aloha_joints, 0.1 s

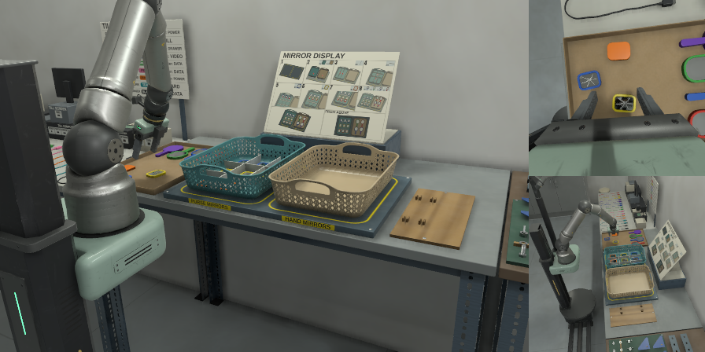R joints -9 35 20 108 23 30 -83, 490 301 67, 0 42 -91, 100 -2 -1, 72. Torso joints 518. Base. Camera -582 -751 479, 82 47 -33, 48 -87 -4
[-0.159, 0.607, 0.348, 1.886, 0.403, 0.521, -1.451, 0.66, 0.518, 0.000, 0.000, 0.000]

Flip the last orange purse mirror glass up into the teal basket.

[-0.164, 0.702, 0.429, 1.822, 0.458, 0.439, -1.470, 0.66, 0.518, 0.000, 0.000, 0.000]
